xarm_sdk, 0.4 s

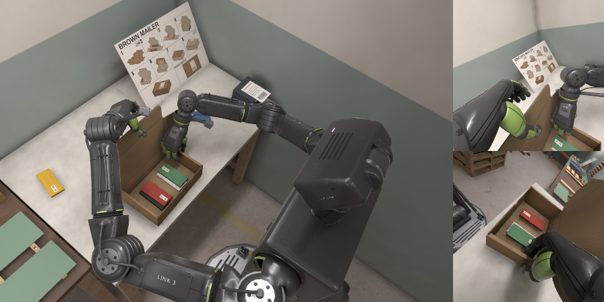R 519 -132 868, -6 -16 -99, 0 99 -16, 15, tips 15 32 124, 21 61 125, 4 64 126, -13 59 122, -28 61 110. L 593 -29 1096, -16 -41 -90, -80 58 -13, 66, tips 15 -6 124, 21 -87 125, 4 -87 126, -13 -88 121, -28 -89 109. Base. Camera 120 381 1883, 22 -52 -83, -83 -55 13
right.set_servo_cartesian([518.6, -131.9, 867.7, -170.8, -3.2, 179.5])
right.set_gripper_position(137)
right.move_thumb(15.3, 32.2, 124.1)
right.move_index(21.2, 61.5, 125.2)
right.move_middle(4.5, 63.8, 125.5)
right.move_ring(-13.2, 59.5, 121.9)
right.move_little(-27.8, 61.1, 109.7)
left.set_servo_cartesian([592.5, -29.0, 1095.9, -172.0, -25.0, -129.4])
left.set_gripper_position(586)
left.move_thumb(15.0, -6.2, 124.3)
left.move_index(21.2, -87.1, 125.3)
left.move_middle(3.7, -87.5, 125.8)
left.move_ring(-12.7, -88.0, 121.3)
left.move_little(-27.9, -89.4, 109.2)
base.move(0.0, 0.0, 0.0)

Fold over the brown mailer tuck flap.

right.set_servo_cartesian([518.8, -132.0, 866.3, -170.7, -3.2, 179.5])
right.set_gripper_position(97)
right.move_thumb(15.3, 38.0, 124.2)
right.move_index(21.1, 61.9, 125.2)
right.move_middle(4.5, 64.6, 125.6)
right.move_ring(-12.2, 60.5, 121.9)
right.move_little(-27.8, 53.3, 108.7)
left.set_servo_cartesian([549.5, -29.2, 1094.2, -171.3, -24.8, -129.2])
left.set_gripper_position(582)
left.move_thumb(15.1, -6.2, 124.3)
left.move_index(21.1, -87.3, 125.3)
left.move_middle(3.8, -86.9, 125.5)
left.move_ring(-12.6, -88.1, 121.1)
left.move_little(-28.0, -89.4, 109.2)
base.move(-0.1, 0.0, 0.0)
